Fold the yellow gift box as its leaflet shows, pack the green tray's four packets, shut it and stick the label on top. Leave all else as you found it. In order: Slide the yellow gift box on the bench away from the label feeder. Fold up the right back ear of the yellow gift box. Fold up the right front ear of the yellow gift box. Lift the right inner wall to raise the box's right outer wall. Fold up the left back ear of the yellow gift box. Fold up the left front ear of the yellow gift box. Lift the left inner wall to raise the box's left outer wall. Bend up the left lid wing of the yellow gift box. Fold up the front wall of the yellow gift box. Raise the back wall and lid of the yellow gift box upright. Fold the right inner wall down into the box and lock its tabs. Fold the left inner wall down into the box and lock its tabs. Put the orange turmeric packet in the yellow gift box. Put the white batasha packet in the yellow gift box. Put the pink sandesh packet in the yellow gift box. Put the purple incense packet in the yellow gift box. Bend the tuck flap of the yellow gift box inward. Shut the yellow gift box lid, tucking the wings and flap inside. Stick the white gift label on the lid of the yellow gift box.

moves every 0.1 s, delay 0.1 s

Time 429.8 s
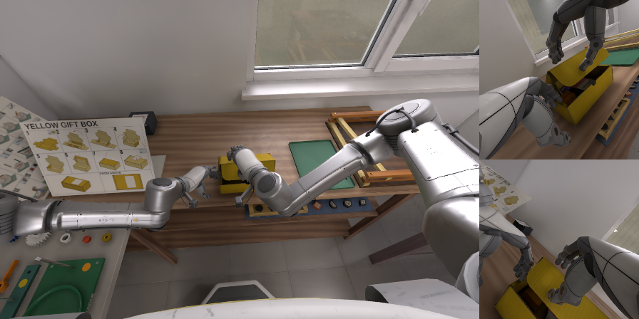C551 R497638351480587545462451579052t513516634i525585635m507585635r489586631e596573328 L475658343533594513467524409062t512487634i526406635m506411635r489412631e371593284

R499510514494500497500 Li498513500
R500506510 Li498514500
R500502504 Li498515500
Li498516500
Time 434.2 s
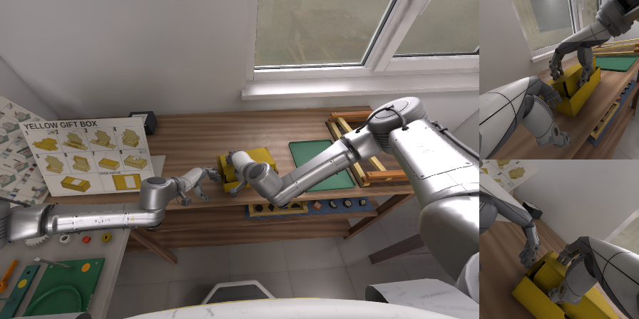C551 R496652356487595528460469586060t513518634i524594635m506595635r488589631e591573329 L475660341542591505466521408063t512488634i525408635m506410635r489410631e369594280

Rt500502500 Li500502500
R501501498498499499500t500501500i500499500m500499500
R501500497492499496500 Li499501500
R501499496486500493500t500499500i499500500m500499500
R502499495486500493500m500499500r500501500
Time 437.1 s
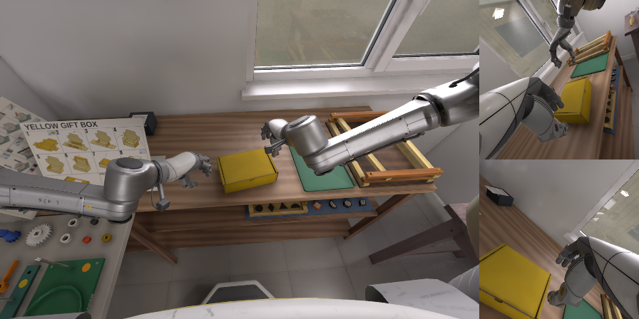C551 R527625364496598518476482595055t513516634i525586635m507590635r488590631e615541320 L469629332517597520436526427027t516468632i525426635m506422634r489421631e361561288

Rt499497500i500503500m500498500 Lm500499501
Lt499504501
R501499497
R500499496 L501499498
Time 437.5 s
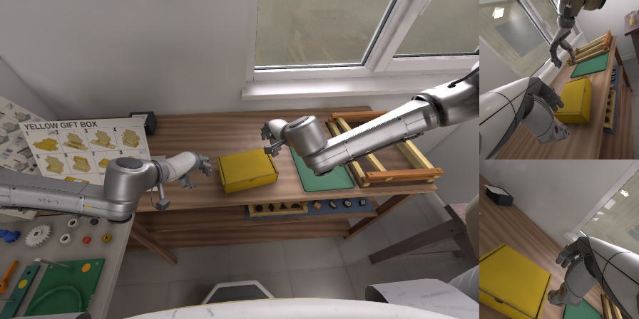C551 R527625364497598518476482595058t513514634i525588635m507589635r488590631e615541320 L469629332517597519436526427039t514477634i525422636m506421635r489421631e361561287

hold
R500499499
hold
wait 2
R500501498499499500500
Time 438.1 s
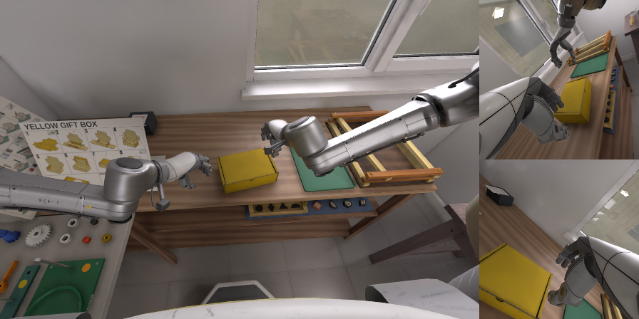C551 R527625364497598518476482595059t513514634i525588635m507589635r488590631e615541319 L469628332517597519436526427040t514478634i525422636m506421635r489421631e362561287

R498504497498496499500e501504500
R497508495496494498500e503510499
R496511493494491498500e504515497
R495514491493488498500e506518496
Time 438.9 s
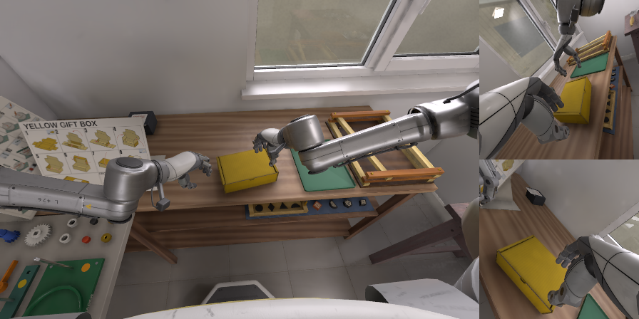C551 R523634358497600500447498585059t513514634i525589635m507589635r488590631e618551317 L469628332517597519436526427040t514478634i525422636m506421635r489421631e362560288

R489507493497478509500e511530487
R490503495500478512500e511531485
R493501495501481518500e515532479
R497497494500486526500e519531473
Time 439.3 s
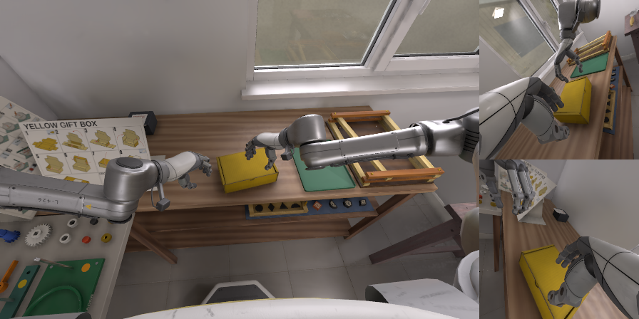C551 R517637355484598494423491563059t513514634i525589635m507589635r488590631e623563312 L469628332517597519436526427040t514478634i525422636m506421635r489421631e362561287

R504491500503493531500e521530468
R513484510508501532500e520527466
R524480521513509530500
R536480530516516527500e517521465
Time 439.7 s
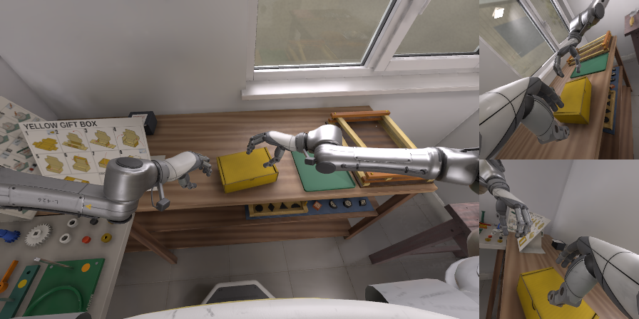C551 R518631358443582500431453555059t513514634i525589635m507588635r488590631e632575298 L469628332517597519436526427040t514478634i525422636m506421635r489421631e361561288

R548483534518523522500e516516466
R559487536518528516500e514513467
R567492533516531510500
R570496527513531505500
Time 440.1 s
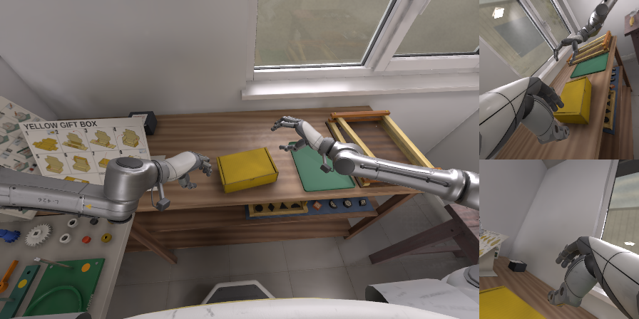C551 R541623375430558542469423556059t513514634i525589635m507588635r488590631e639582283 L469628332517597519436526427040t514478634i525422636m506421635r489421631e361561288

R569500520510530501500e509506475
R563503514507527498500e507505478
R553504508504522497500e505504483
R540503504502517497500e503502489
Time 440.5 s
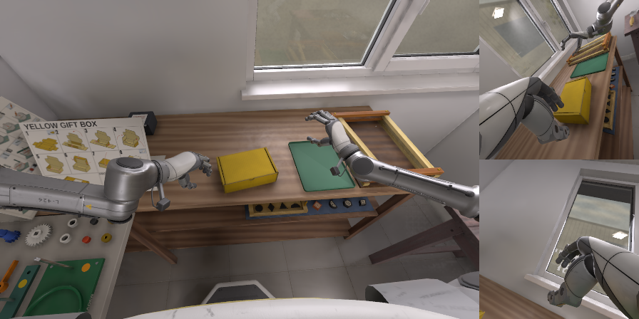C551 R570623384454549574493415552059t513514634i525589635m507588635r488590631e643584271 L469628332517597519436526427040t514478634i525422636m506421635r489421631e361561288

R525503501501511498500
R511501499501506499500
hold
R499499499
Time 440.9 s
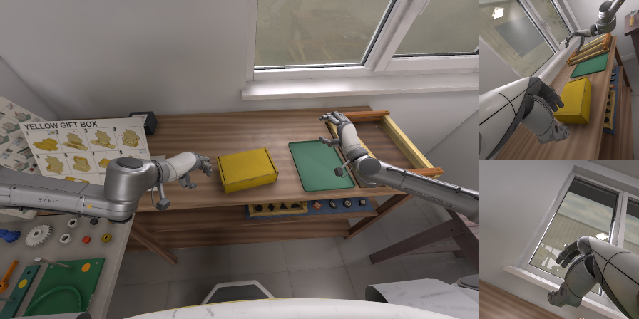C551 R581625385466549580499414551059t513514634i525589635m507588635r488590631e644585267 L469628332517597519436526427040t514478634i525422636m506421635r489421631e361561288

hold
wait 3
R498498499
hold
hold
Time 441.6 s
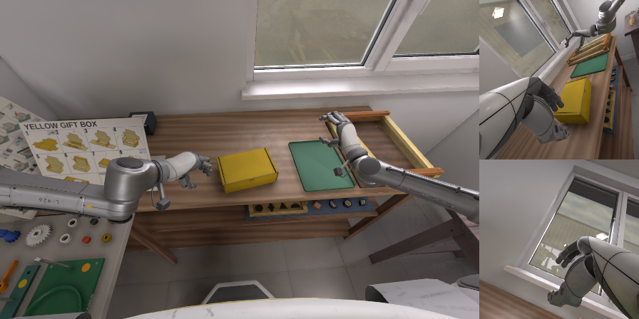C551 R581625386466549580498414551059t513514634i525589635m507588635r488590631e644585267 L469628332517597519436526427040t514478634i525422636m506421635r489421631e361561288

R499499499
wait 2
B501500506
B504501517
B506501529
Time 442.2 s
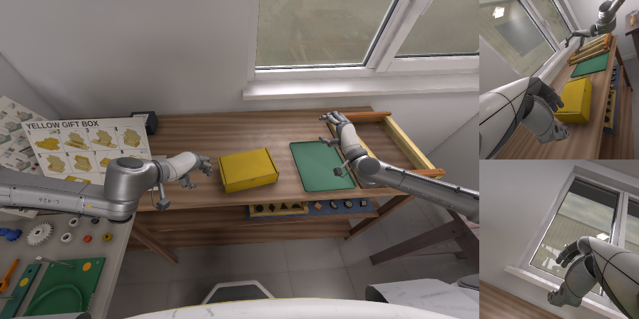C551 R580625386466549581499414551059t513514634i525589635m507588635r488590631e644585266 L469628332517597519436526427040t514478634i525422636m506421635r489421631e362561289

B508502539
L498500500 B510502549
B512503558
B513503566
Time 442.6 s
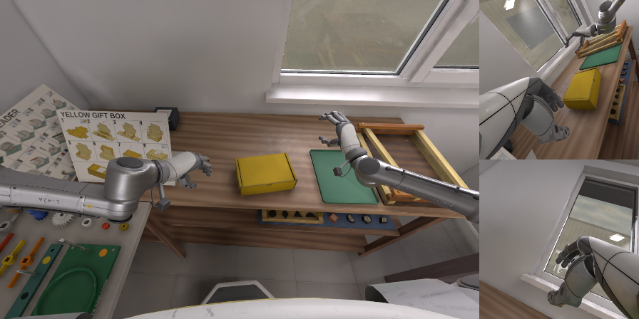C551 R580625386466549580498414551059t513514634i525589635m507588635r488590631e645585263 L469628332517597519436526427040t514478634i525422636m506421635r489421631e363561290

B514504572
B515504575
B516504577
B515504577
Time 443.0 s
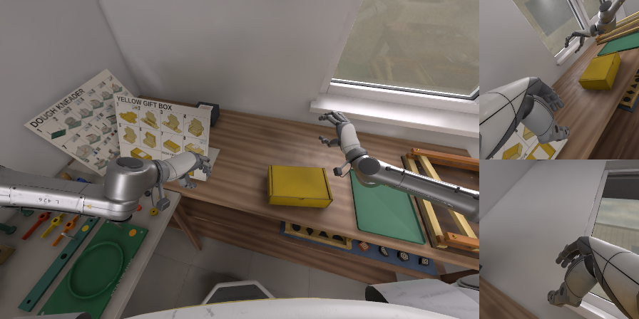C551 R580625386466549580498414551059t513514634i525589635m507588635r488590631e646585262 L469628332517597519436526427040t514478634i525422636m506421635r489421631e364561291

B515504576
B514503572
B513503566
B512503558
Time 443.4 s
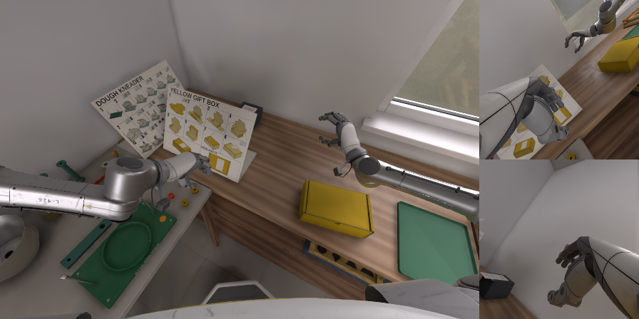C551 R580625385466549580498414551059t513514634i525589635m507588635r488590631e646585262 L469628332517597519436526427040t514478634i525422636m506421635r489421631e364561290

B510503550
B508502540
B506501529
B503500517
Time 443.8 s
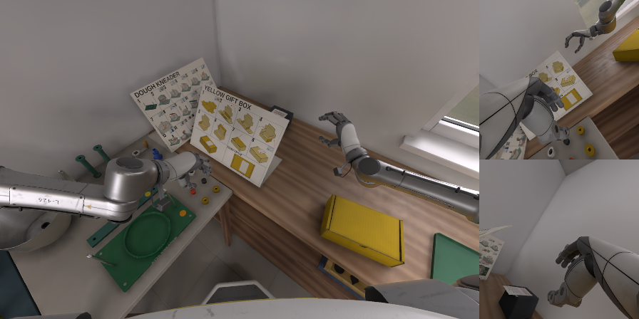C551 R581625385466549580498414551059t513514634i525589635m507588635r488590631e645585265 L469628332517597519436526427040t514478634i525422636m506421635r489421631e363561289

hold
hold
hold
hold
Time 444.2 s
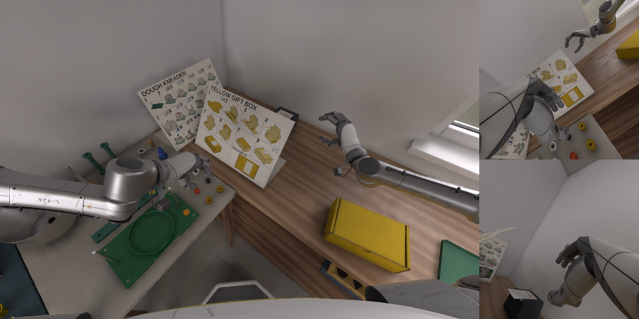C551 R580624385466549581498414551059t513514634i525589635m507588635r488590631e644585267 L469628332517597519436526427040t514478634i525422636m506421635r489421631e361561288

hold
R493513512t500503500i500498500m500498500r500498500
R487527524t501506500i500494500m500494500r500494500
R483533529500499500500t501509500i500491500m500491500r500491500
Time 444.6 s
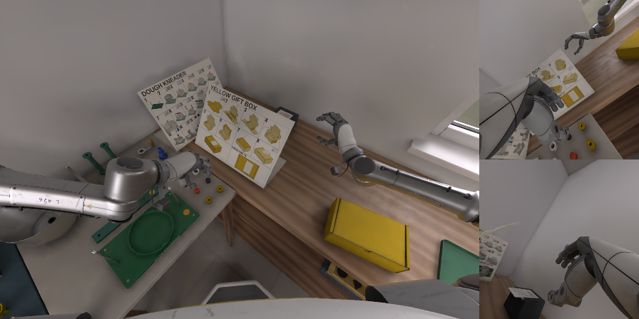C551 R579629390466549581498414551056t513515634i525587635m507587635r488588631e643587269 L469628332517597519436526427040t514478634i525422636m506421635r489421631e361561288

R482532529t502510500i500490500m500490500r500490500
R480530528t500499500i500500501m500501500r500494500
R478528528t500508499i500496500m500498500r500495500
R475526528t500499500i500498500r500499500
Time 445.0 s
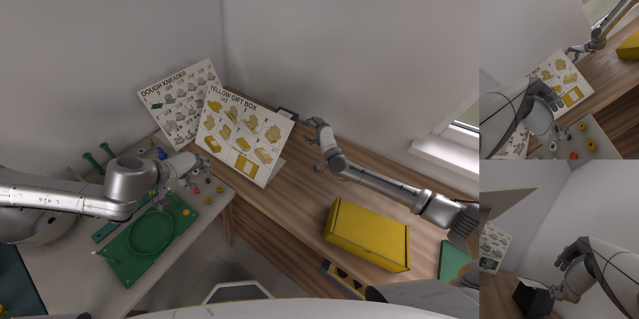C551 R571642402465549580498414551042t514522634i525580636m507580635r488578631e630602278 L469628332517597519436526427040t514478634i525422636m506421635r489421631e361561288

R473523528t500503501i500494500m500495500r500497500
R472520526499500499500t500502501m500495500
R475517524t501513497i499492498m500497499
R481513517500500500500t500501500i500499500m500499500
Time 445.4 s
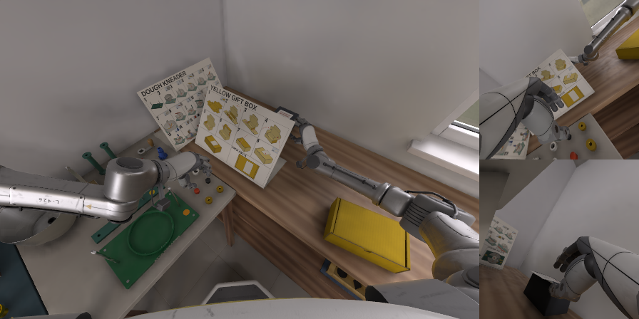C551 R560652415465549580497414552031t515527634i525574636m507575635r488575631e615611289 L469628332517597519436526427040t514478634i525422636m506421635r489421631e362561288

R488508510t500499500m500499500
R495503504
R499500500
hold
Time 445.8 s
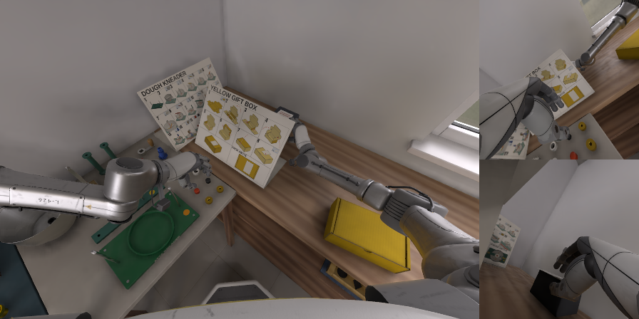C551 R556656419465549580497414551029t515528634i525573636m507573635r488574631e607614294 L469628332517597519436526427040t514478634i525422636m506421635r489421631e362561287

hold
R495500507
R490501515e481497518
R488501518
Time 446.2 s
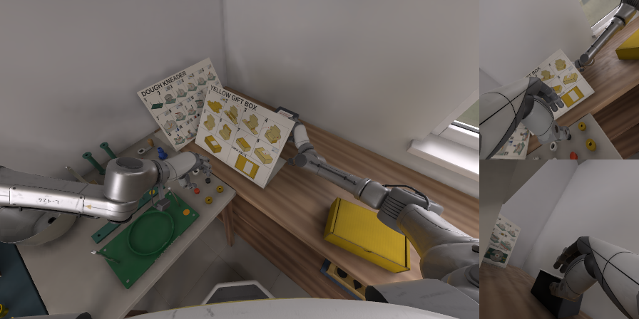C551 R554656422465549580497414551029t515528634i525573636m507573635r488574631e605614296 L469628332517597519436526427040t514478634i525422636m506421635r489421631e361561288

R489501518
R491500516
R493499514
R495500511
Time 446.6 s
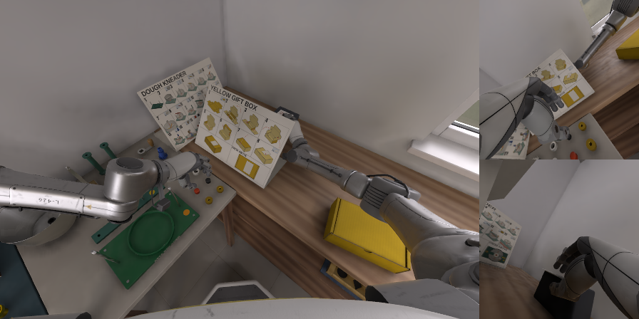C551 R550657429465549580497414551029t515528634i525573636m507573635r488574631e596613303 L469628332517597519436526427040t514478634i525422636m506421635r489421631e362561287

R497499509
hold
R500498500
Ri500497500m500499501r500498500
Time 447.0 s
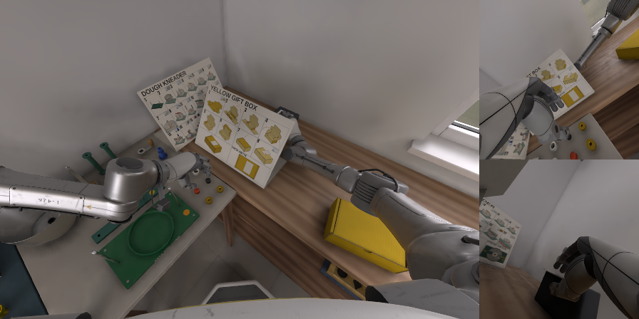C551 R549657433465549580497414552029t515528634i525573636m507573635r488574631e591612307 L469628332517597519436526427040t514478634i525422636m506421635r489421631e362561287

Rt501503501i500494500m500496501r500495500
Ri500494500m500495500r500495500
Rt501504500i500494499m500494499r500495500
Rt501506500i500494500m500494500r500495500
